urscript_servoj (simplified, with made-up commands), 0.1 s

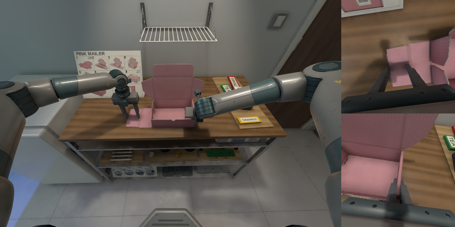R joints 91 32 -116 119 -138 71 -78, 635 -131 38, 56 0 -83, 0 -100 1, 9. L joints 82 38 -97 88 -94 76 -128, 660 229 14, 0 -5 -100, 1 -100 5, 59. Torso joints 681. Base. Head 0 47. Camera 136 1 606, 68 0 -73, 0 -100 0
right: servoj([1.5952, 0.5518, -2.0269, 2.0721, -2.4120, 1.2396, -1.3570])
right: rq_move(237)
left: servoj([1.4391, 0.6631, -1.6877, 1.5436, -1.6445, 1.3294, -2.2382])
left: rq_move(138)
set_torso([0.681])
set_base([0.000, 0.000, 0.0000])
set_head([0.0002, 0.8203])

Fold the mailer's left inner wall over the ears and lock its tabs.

right: servoj([1.5953, 0.5518, -2.0256, 2.0739, -2.4124, 1.2402, -1.3539])
right: rq_move(255)
left: servoj([1.4485, 0.6652, -1.6791, 1.5528, -1.6321, 1.3348, -2.2346])
left: rq_move(140)
set_base([0.000, 0.000, -0.0004])
